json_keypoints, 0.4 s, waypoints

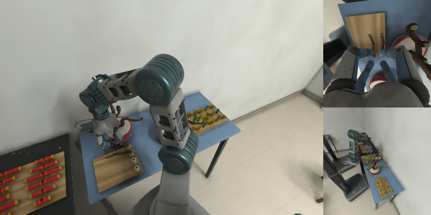R 460 -29 182, 0 0 -100, 35 -93 0, 32, tips 0 -25 157, 25 0 158, 0 26 158, -26 0 157. Base. Head -45 44. Camera -3 104 790, 51 -51 -69, -71 -71 0
{"arm": {"points": [460.3, -28.3, 301.9, 450.9, -4.3, 181.8, 469.4, -53.0, 181.9], "thumb": [0.0, -25.1, 157.5], "index": [25.4, 0.0, 157.7], "middle": [0.0, 26.0, 157.5], "ring": [-25.7, 0.0, 157.4]}, "base": [0.0, 0.0, 0.000], "head": [-0.787, 0.767]}

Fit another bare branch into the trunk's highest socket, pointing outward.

{"arm": {"points": [440.5, -29.7, 227.3, 433.9, -4.3, 107.2, 446.0, -55.7, 107.3], "index": [24.7, 0.0, 157.5], "middle": [0.0, 25.9, 157.8], "ring": [-26.2, 0.0, 157.5]}}
